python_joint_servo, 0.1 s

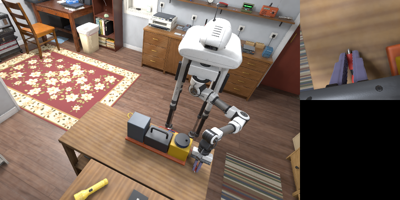R joints -68 85 79 108 105 81 146, 797 114 875, 42 -4 -91, -8 -100 0, 11. Torso joints 547. Base. Camera 1337 -60 1807, -71 -20 -68, -34 93 9
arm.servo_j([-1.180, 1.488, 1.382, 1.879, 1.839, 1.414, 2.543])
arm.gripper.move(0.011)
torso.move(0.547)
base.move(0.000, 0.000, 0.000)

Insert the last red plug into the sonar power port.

arm.servo_j([-1.181, 1.485, 1.387, 1.880, 1.844, 1.410, 2.542])
arm.gripper.move(0.036)
